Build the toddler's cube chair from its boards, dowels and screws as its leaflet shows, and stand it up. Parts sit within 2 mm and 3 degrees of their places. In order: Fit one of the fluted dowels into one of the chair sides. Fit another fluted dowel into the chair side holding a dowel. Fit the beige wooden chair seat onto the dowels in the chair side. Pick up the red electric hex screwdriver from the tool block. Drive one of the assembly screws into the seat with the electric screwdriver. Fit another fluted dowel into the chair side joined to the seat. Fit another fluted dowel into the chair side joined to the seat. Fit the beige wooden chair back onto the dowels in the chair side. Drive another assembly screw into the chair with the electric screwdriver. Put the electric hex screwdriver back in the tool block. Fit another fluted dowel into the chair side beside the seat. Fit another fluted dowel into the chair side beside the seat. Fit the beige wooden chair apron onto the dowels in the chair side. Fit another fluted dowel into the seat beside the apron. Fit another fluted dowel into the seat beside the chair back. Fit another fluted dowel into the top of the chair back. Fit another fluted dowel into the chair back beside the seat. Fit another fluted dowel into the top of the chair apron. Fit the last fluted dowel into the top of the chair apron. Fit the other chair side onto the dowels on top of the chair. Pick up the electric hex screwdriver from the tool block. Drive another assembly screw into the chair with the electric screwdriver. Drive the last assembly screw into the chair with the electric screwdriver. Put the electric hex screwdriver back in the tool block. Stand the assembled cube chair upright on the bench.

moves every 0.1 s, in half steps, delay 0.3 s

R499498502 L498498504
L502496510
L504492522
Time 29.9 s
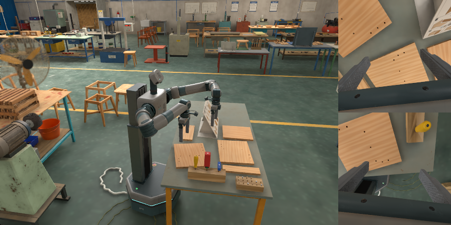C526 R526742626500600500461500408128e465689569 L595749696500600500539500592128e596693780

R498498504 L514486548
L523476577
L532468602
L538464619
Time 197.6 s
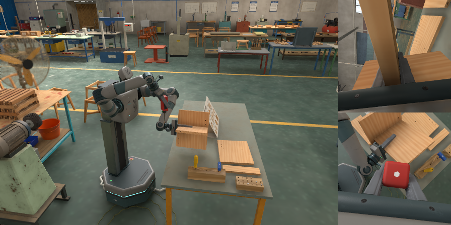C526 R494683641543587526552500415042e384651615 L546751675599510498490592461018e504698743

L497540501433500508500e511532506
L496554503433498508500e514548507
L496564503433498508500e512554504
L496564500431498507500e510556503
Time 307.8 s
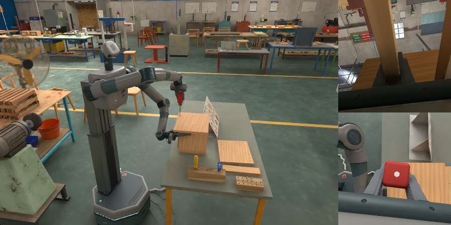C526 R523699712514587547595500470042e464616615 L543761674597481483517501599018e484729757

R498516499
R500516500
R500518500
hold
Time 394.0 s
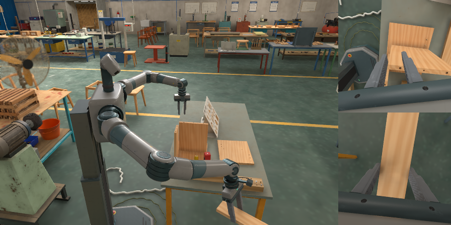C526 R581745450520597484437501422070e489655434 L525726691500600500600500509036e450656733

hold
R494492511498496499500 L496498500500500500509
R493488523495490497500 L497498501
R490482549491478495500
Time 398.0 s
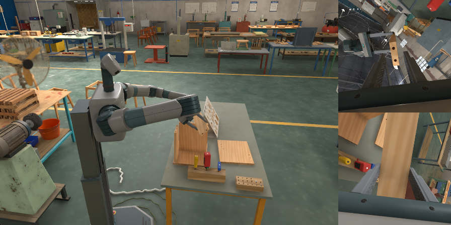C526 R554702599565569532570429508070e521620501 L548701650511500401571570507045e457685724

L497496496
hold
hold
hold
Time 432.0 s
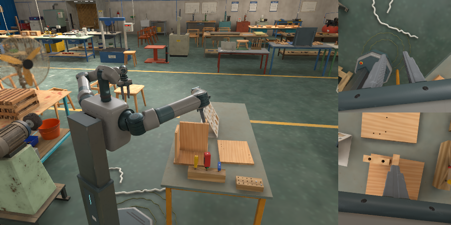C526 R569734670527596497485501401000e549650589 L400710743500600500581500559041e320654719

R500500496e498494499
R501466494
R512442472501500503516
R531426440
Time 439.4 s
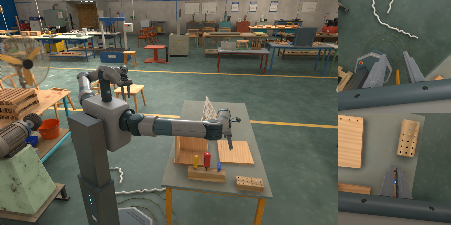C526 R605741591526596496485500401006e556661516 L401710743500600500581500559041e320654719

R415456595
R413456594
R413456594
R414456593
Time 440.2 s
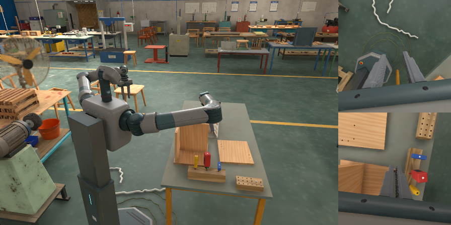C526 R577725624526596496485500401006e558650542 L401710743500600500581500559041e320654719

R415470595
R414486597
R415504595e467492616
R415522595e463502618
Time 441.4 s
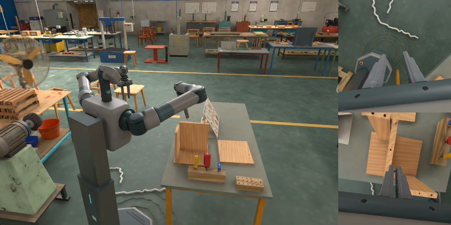C526 R534725673526597495485499401006e544644597 L400711743500600499581500559041e319654719

R502504496
hold
hold
hold
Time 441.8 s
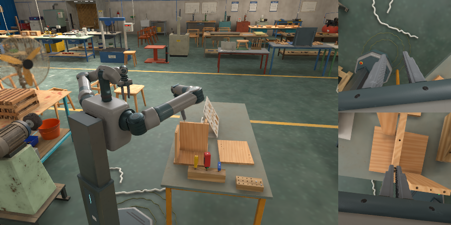C526 R530731678526597496485500401006e542648602 L400711743500600499581500559041e320654719

hold
hold
R501500494
R502500492
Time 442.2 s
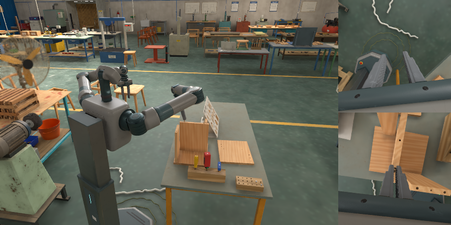C526 R530731678526597496485500401006e541648602 L400711743500600499581500559041e319654719

hold
hold
hold
R503498495
hold
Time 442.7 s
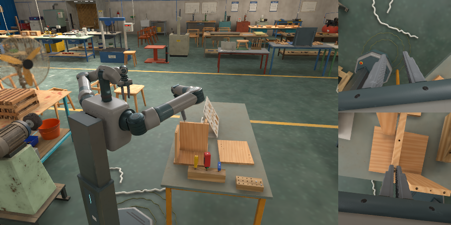C526 R530731677526597496485500401006e542648601 L400711743500600499581500559041e319654719

R505500494
R503504495
R502506496
R499508497
R499512497
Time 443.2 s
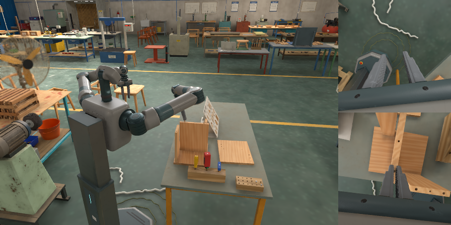C526 R531731677526597496485500401006e542648601 L400711743500600499581500559041e319654719

R499516497
hold
hold
hold
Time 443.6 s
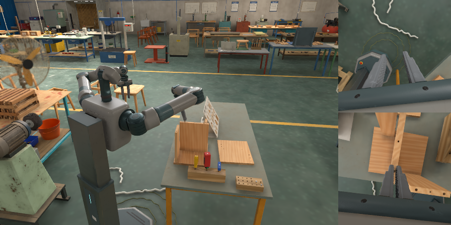C526 R531732677526596496485500401006e542648601 L400710743500600500581500559041e319654719

R501506498
R501498498
R499492497
R499490497
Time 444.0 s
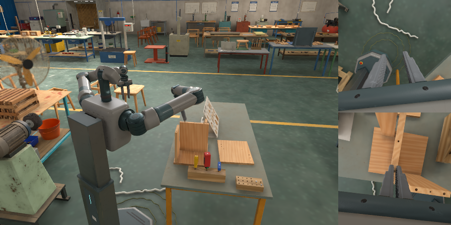C526 R531732677527596496485500401006e542649601 L400711743500600500581500559041e320654719

R498488495
hold
hold
R499498497
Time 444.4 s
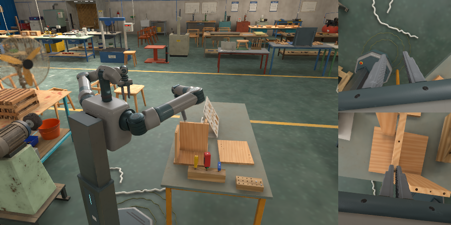C526 R531731677526597496485500401006e542648601 L401711743500600499581500559041e320654719

hold
hold
hold
R499500497
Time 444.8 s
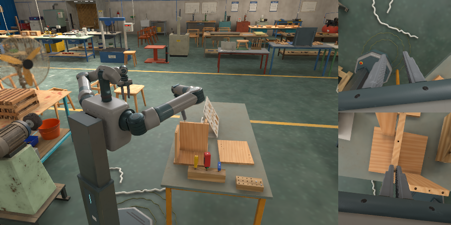C526 R531730677526597496485500401006e542648601 L400710743500600500581500559041e319654719

R499504497502498501500
R501506498
R501508498
R501508498
R499510497
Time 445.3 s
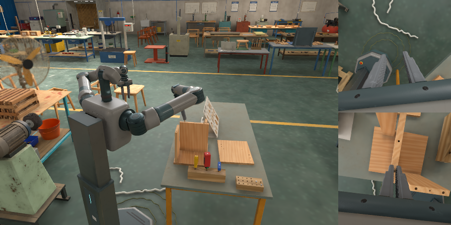C526 R531731677526597496485500401006e542648601 L400711743500600499581500559041e319654719

R499510497
R499510497
hold
R501508498
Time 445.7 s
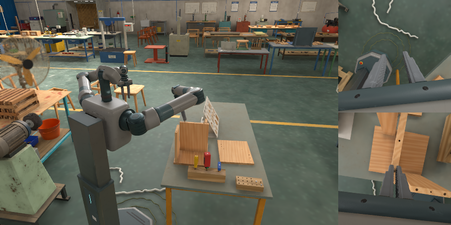C526 R531732677525597496486500401006e542649601 L400711743500600499581500559041e319654719

hold
hold
R502512496
R502520496
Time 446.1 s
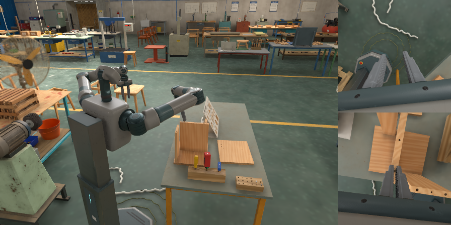C526 R531733677525597497486500401006e542650601 L400710743500600500581500559041e320654719

R502526496
R504526497
R504516497
R504504497500500500510
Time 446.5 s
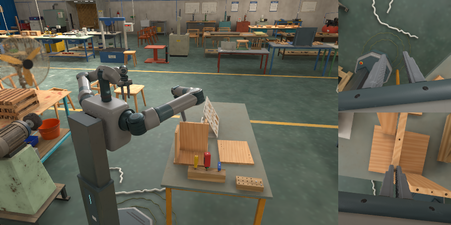C526 R530734677526597497486500401006e542650601 L400710743500600500581500559041e320654719

R504502497
hold
hold
R497490494
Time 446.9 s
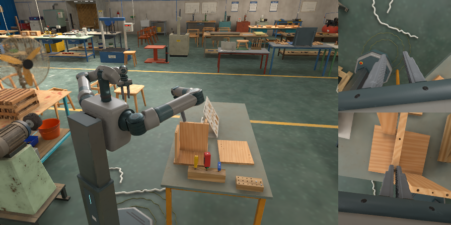C526 R530735677526597497486500401015e542651602 L400711743500600500581500559041e320654719

R497486494
R497480496
R498476499
R498474499
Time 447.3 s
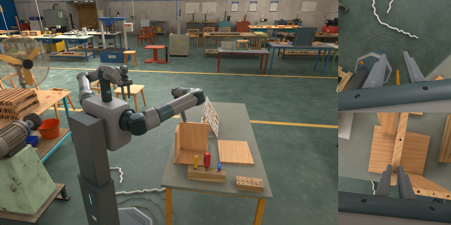C526 R531735677526597497486500401016e542651601 L400711743500600499581500559041e319654719

R499480497
hold
hold
hold
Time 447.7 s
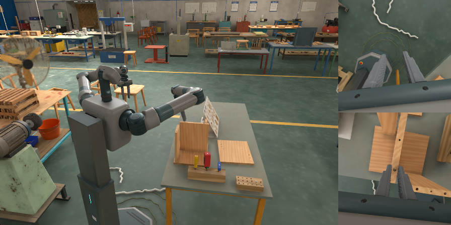C526 R530732677526597497486500401016e542649601 L400711743500600499581500559041e319654719

R499498497500500500484
hold
hold
hold
hold
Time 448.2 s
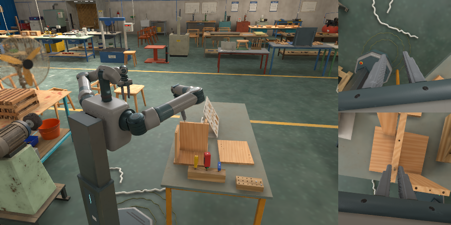C526 R530730677526597497486500401016e542648601 L400711743500600499581500559041e319654719

hold
R502502496
R502510496
R500518496
R500526496e498514508
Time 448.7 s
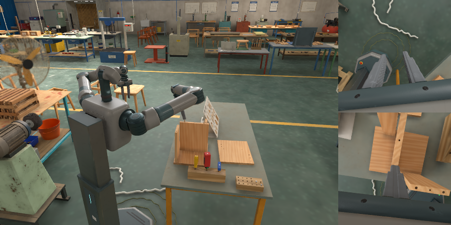C526 R530730677526597496486500401000e542648601 L400711743500600499581500559041e319654719

R499532497e498516508
R500542496e500524509
R502550496e500530509
R502552496e501530507
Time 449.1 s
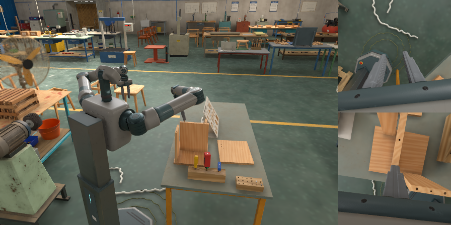C526 R530732677526596497486501401000e542649601 L400710743500600500581500559041e319654719

R502550496
R502546496
R502536496
R502522496
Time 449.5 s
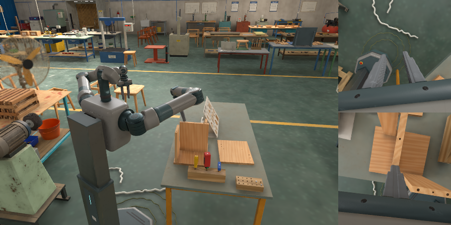C526 R530734677527596497486501401000e542650602 L400710743500600500581500559041e320654719

R504496493
R507462490500500504500
R525438473501500503516
R551430445
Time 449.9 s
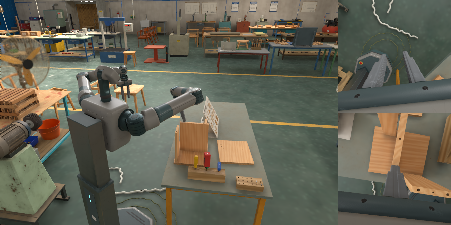C526 R530735677527596497486501401000e541650602 L400711743500600500581500559041e320654719

R575444417
R593460404
R600468403e542490398
R602474404e536490395
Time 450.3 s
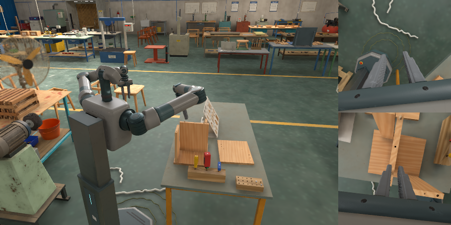C526 R535726673526597497486501401016e544646597 L400711744500600499581500559041e320654719

R601486406
R600500403
R597520404
R597536404
